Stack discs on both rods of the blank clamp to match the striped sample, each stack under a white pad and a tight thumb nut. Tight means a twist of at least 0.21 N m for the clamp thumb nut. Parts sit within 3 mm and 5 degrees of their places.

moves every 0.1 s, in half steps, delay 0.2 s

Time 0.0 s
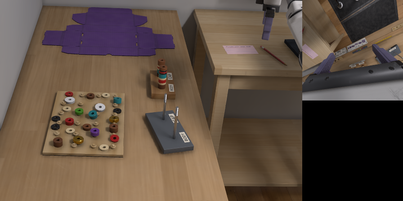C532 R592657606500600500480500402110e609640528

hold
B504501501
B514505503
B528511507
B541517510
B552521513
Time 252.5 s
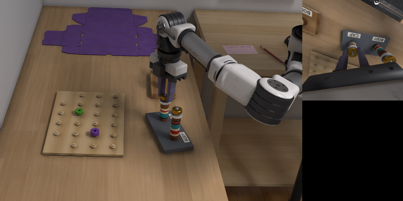C532 R517699568500600500556500417028e572655498

R500500500500614500500
R500500500500614500515
R500500500500612500510
R500500500502606502500
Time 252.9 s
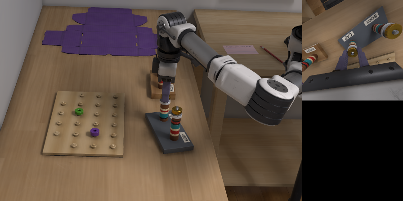C532 R517699568500600500480500402028e572655498

R500500500502570500500
R500500500500530500500
hold
R500500500
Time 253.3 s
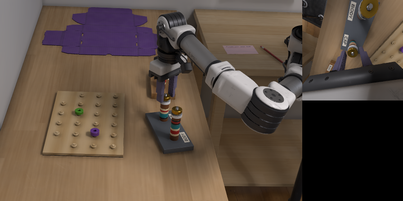C532 R517699568500600500429501430038e571661498

hold
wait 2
R500500500500456500500
R500500500500414500500
R500500500500388498500
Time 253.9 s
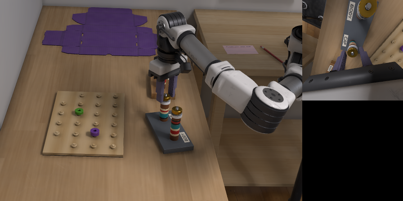C532 R517699568500600500429500429038e571660498

R500500500500388498500
R500500500500386498500
R500500500500386500500
R500500500500386500500
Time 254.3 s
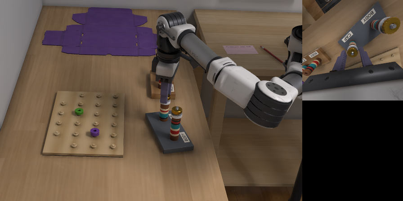C532 R517699568500600500487500401038e572656498

R500500500500388500500e512458504
R500500500500388498500
R502500500500386498500
R500500500500386500500
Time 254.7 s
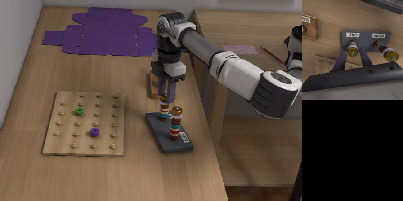C532 R517699568500600500560500420038e574649498

R500500500500386500500
R500498500500388500500e504490502
R500500498500388498500
R500500500500388498500e498506498
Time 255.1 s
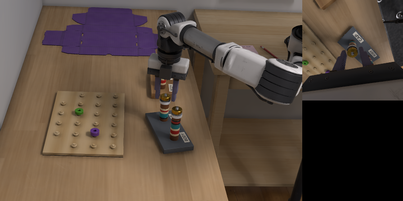C532 R517699568500600500600500496038e576640499

R500500500500386500500e498504500
R500500502500386500500
R500500498500386500500e500500502
R500500498500386498500e500498502
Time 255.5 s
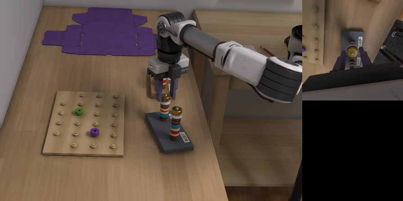C532 R517699568500600500574500567038e576640499

R500500500500388498500e496508500
R500500500498388498500e498500500
R500500500498386500500e500498500
R500500500498386500500e498504500
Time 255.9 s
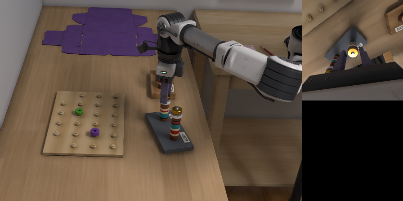C532 R517699568500600500506500600038e576641499

R500500500500386500500
R500500500500388500500e500500500
R500500500500386500500e500500500
R500500502500386498500e498500500
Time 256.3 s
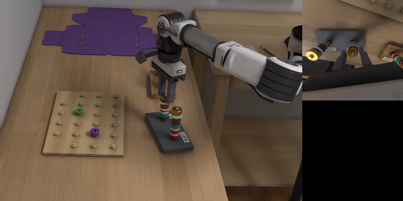C532 R517699568500600500441500581038e576641500

R500500500500386498500e498504500
R500500500500388498500
R500500500498394500500e506478506
R500500498498430500500
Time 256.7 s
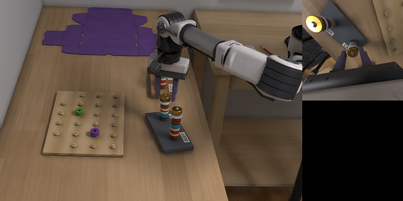C532 R517699568500600500400500506038e576640500

R500500500500470500500
hold
R500500500500500500477
hold
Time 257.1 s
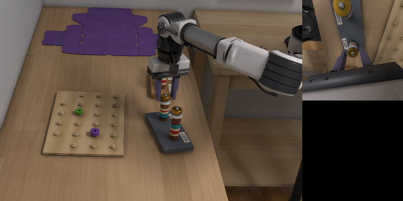C532 R517699568500600500406500465038e577637500

hold
hold
R500500500500508500500
R500500500500546500500
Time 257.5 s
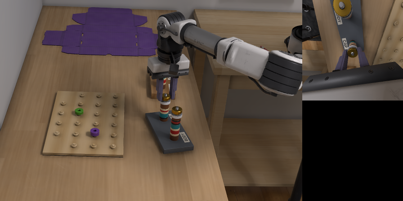C532 R517699568500600500406500466028e577637500

R500500500500590500500
R500500500500616500500
R500500500502620500500e488546490
R500500500502620500500
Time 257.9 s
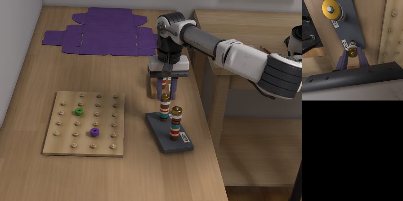C532 R517699568500600500400500495028e576640500

R500500500502620500500
R502500500500620502500
R502500500502620502500
R502498500502620502500e492540496
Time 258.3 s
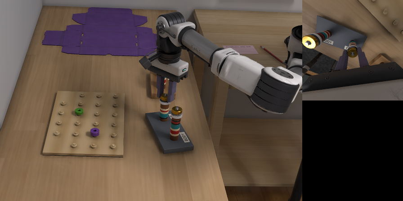C532 R517699568501600500436501577028e573650498

R502498500502622500500
R502500500500622500500e498506500
R502500500500620500500
R502500500500620500500e500500500
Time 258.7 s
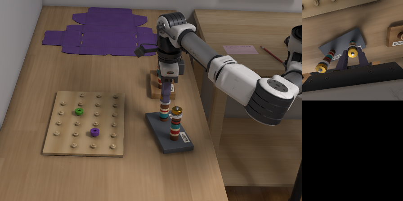C532 R517699568500600500503500600028e572656498

R502500498500620500500e504490500
R502500498500620500500
R502500498500620500500
R500500498500620500500e500500500
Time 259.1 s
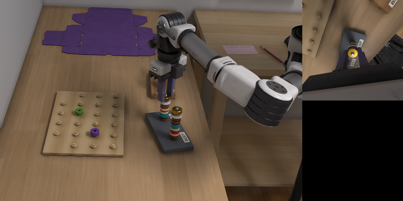C532 R517699568500600500576500565028e572655498

R500500498500620500500e502492500
R500500498500622500500
R500500498500622500500e502498498
R500500500500622500500e502492500
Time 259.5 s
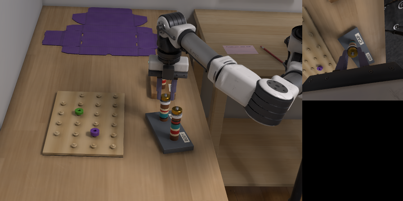C532 R517699568500600500598500479028e572656498

R502500500500622502500
R502500500500622500500e500494502
R500500500500622500500
R500500500500620500500e498504500
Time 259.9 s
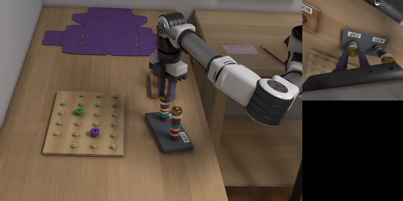C532 R517699568500600500559500419029e572656498

R500500500500618500500
R500500500502602500500
R500500500502582500500
R500500500500548500500
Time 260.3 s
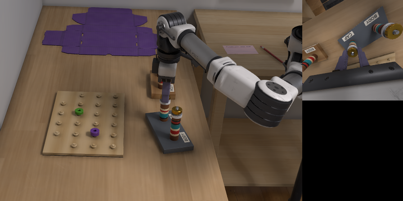C532 R517699568500600500471500404029e571658498

hold
hold
hold
R500500500500526502500
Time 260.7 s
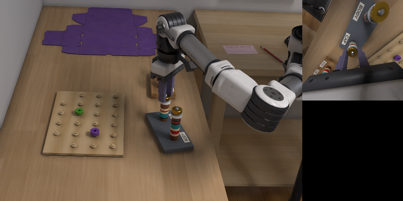C532 R517699568501600500446500416028e571660498

R500500500500548502500
R500500500500542500500
hold
hold
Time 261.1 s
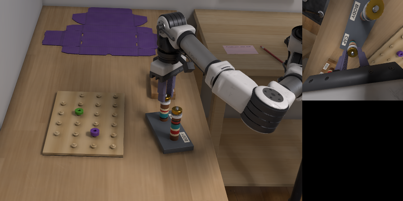C532 R517699568500600500430500428029e570661498

hold
R500500500500500500515
R500500500500500500510
hold
hold
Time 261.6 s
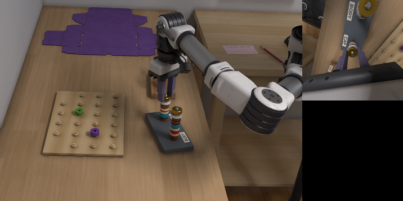C532 R517699568500600500428500431028e570661498

R500500500500474500500
R500500500500430500500
R500500500500396500500e518448497
R500500500500382500500e522432499
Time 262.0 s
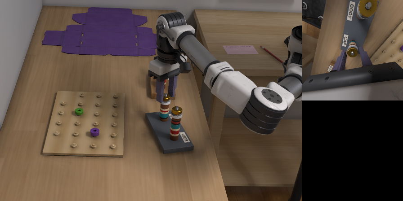C532 R517699568500600500431500427038e570661498

R500498498500380500500
R500500500500380498500
R500500500500406498500
R500500500500450500500
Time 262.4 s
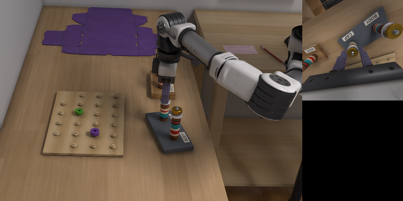C532 R517699568500600500511500401038e574649498

hold
R500500500502498500500
R500500500502500500477
R500500500500500500500
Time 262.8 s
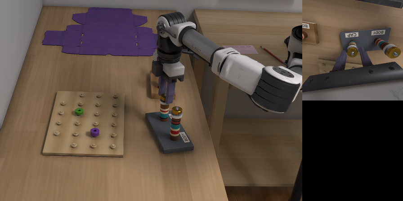C532 R517699568500600500542500409038e574647498

hold
hold
hold
hold
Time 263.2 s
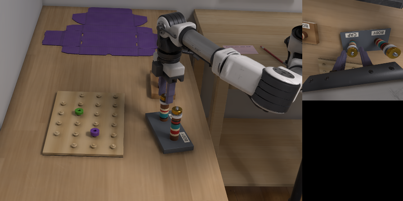C532 R517699568500600500542500409029e574647498

R500500500500516500500
R500500500500544500500
R500500500500566500500
R500500500500576500500
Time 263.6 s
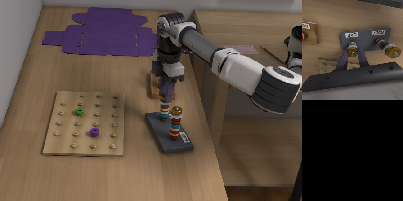C532 R517699568500600500539500408028e574647498

R500500500500572500500e496514498
R500500500500562500500
R500500500500544500500
hold
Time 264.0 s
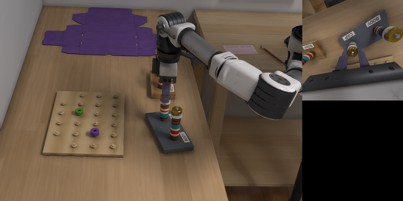C532 R517699568500600500488500401028e573651498

hold
hold
R500500500502502500514
R500500500502502500510
hold
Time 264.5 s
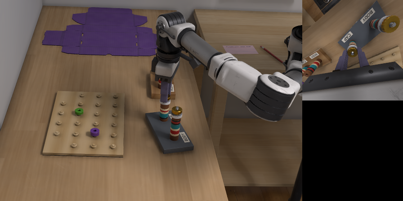C532 R517699568501600500475500403028e573652498

hold
hold
hold
hold
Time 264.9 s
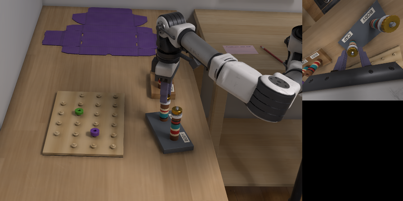C532 R517699568501600500474500403038e573653498

hold
R500480500
R502456498
R508426498
R520410501498500500540
R546410502498500500540
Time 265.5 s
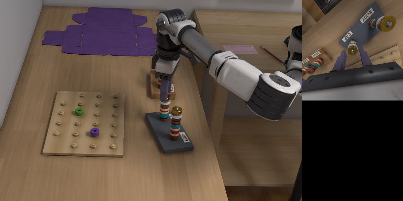C532 R517695568500600501474501404038e573651498

R572422503500500500540
R590438503500500500540
R592448503
R576462503e542478487
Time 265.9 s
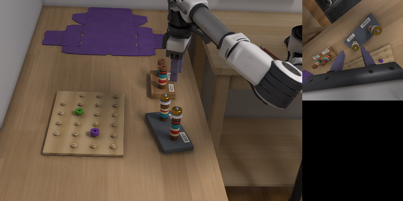C532 R528676568500600500474500404061e580642497

R554474502
R530488501
hold
hold
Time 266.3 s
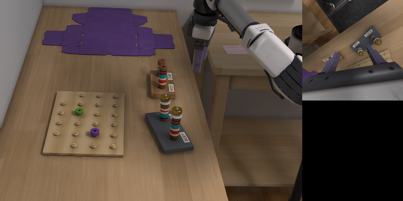C532 R542669569499600500474500404079e587638495

hold
hold
hold
hold
